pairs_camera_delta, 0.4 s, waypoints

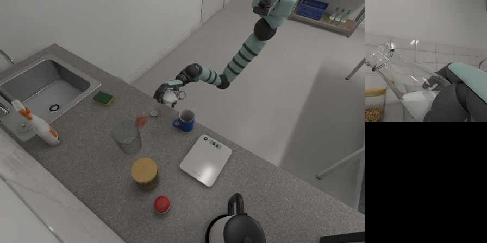R -78 -94 940, -24 97 -8, -74 -24 -63, 57, tips 16 7 126, 25 93 127, 5 65 126, -13 77 121, -37 91 108. Base. Camera 1758, 1 -57 -82

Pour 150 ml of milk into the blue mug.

position x=-3 y=+9 z=+16 rotation rx=+7.0 ry=-6.9 rz=+4.9 grip=-13 thumb thumb_x=+0 thumb_y=+26 thumb_z=+0 index index_x=+1 index_y=-12 index_z=+2 middle middle_x=+0 middle_y=-10 middle_z=-3 ring ring_x=+0 ring_y=+0 ring_z=+0 little little_x=-3 little_y=-3 little_z=+1 | base forward=+0 left=+0 turn_left=+0.0
